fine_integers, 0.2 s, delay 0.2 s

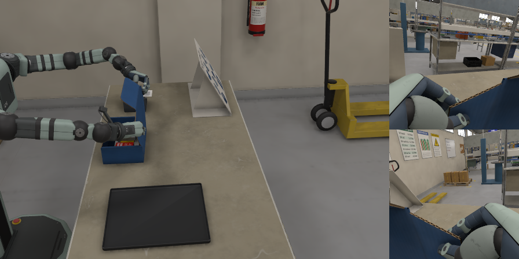R 677 -224 190, 6 85 -53, 100 -1 10, 0, tips 13 32 104, 18 42 105, 2 42 105, -10 41 102. L 679 111 189, 6 -84 -54, -100 -1 -8, 0, tips 13 -32 104, 17 -42 104, 3 -43 104, -11 -43 102. Base. Camera 823 -1607 975, 5 86 -50, 100 -6 -1
67690,-22358,18954,-15977,-16694,-9832,0,1296,3162,10397,1808,4153,10522,215,4157,10493,-1025,4144,10208,67890,11091,18902,16150,-16612,9633,0,1251,-3217,10362,1693,-4211,10447,307,-4288,10386,-1075,-4264,10236,0,0,0

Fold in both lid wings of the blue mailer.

67591,-22362,18977,-16326,-16364,-9910,3,1588,5809,9042,1584,2622,9751,366,3462,10083,-959,3879,10080,67825,11115,18910,16563,-16232,9809,0,1571,-5654,9185,1618,-2782,9763,339,-3787,10147,-993,-3782,10058,-7,0,1
